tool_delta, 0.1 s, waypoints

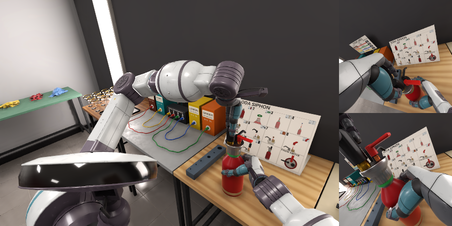R 214 588 626, -56 50 65, 75 -1 66, 85, tips 22 5 153, 29 110 155, 6 111 154. L 202 384 616, 1 100 -1, -30 -1 -95, 41, tips 22 -27 153, 30 -88 154, 6 -88 155. Base. Camera 1577, -5 43 90, 99 11 0

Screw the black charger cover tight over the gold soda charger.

R500500500501500501486t501531498i499481500m500488499 L501500501501499501492t500495500i500504501m500506500 B500500500
